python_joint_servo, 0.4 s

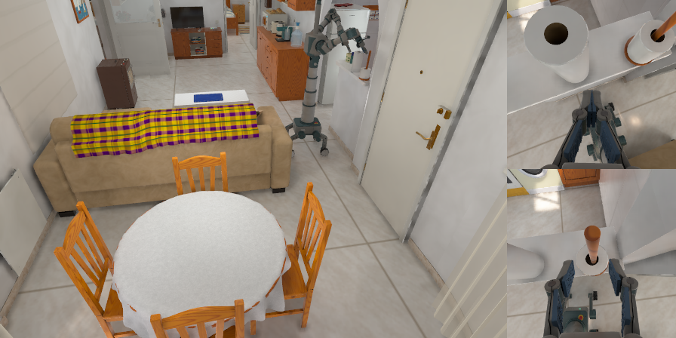R joints 139 44 -126 124 -100 62 -101, 499 -185 1289, 61 1 -79, 1 -100 0, 50. L joints 138 26 -122 132 -100 53 -88, 415 48 1240, 53 -15 -84, -28 -96 0, 0. Torso joints 519. Base. Camera -937 -3504 2190, 6 81 -58, 100 -7 0
right.servo_j([2.428, 0.774, -2.197, 2.170, -1.742, 1.084, -1.755])
right.gripper.move(0.050)
left.servo_j([2.407, 0.453, -2.137, 2.311, -1.737, 0.930, -1.538])
left.gripper.move(0.000)
torso.move(0.519)
base.move(0.000, 0.000, 0.000)

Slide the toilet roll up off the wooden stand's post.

right.servo_j([2.282, 0.770, -2.163, 2.103, -1.969, 1.048, -1.698])
right.gripper.move(0.047)
left.servo_j([2.409, 0.454, -2.136, 2.313, -1.735, 0.931, -1.538])
